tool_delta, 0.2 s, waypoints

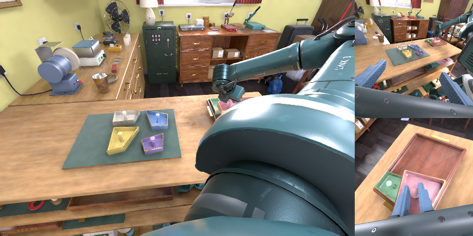R 238 378 581, 45 74 50, 74 1 -68, 17. L -434 127 -113, 42 28 86, 87 13 -47, 110. Base. Head -52 40. Camera 491, 0 64 77, 100 0 0

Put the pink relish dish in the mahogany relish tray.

R492506507500500500483 L500500500 B500500500 E501500
